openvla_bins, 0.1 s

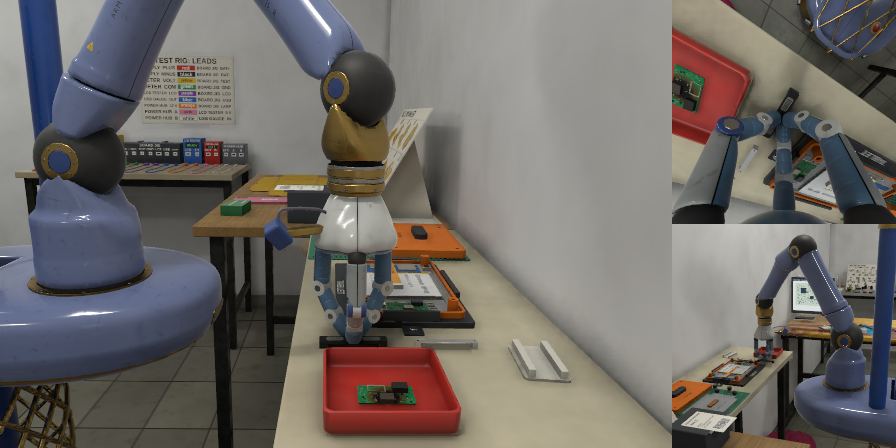R 19 112 540, -1 98 22, -2 -22 98, 2, tips 0 -13 145, 6 3 146, -6 3 146. Base. Camera 1047, 1 -98 -22

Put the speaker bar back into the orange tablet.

128 127 128 128 128 128 0 128 128 128 127 128 128 128 128 128 128 128 128
